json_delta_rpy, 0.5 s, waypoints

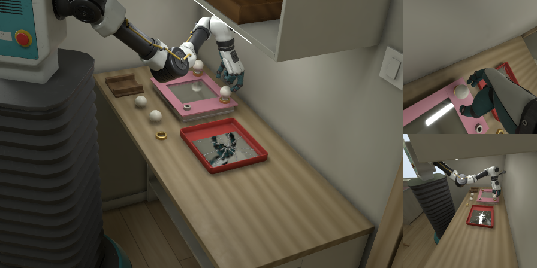R 433 -545 129, 17 32 -93, -41 -84 -36, 58, tips 15 10 125, 24 83 126, 6 83 125, -10 41 65, -22 40 58. Base. Camera -1297 -669 1033, 83 10 -55, 15 -99 6

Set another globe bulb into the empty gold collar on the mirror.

{"arm": {"position": {"x": -19.4, "y": 106.3, "z": 10.2}, "rotation": {"roll": -9.2, "pitch": -7.1, "yaw": 25.5}, "grip": 0.61, "thumb": {"thumb_x": 0.2, "thumb_y": 0.1, "thumb_z": 0.0}, "index": {"index_x": -0.1, "index_y": -0.2, "index_z": 0.0}, "middle": {"middle_x": 0.0, "middle_y": 0.0, "middle_z": 0.2}, "ring": {"ring_x": 0.0, "ring_y": -1.0, "ring_z": 1.0}, "little": {"little_x": 0.2, "little_y": -1.0, "little_z": 1.2}}, "base": {"forward": -0.4, "left": -0.2, "turn_left": 0.0}}
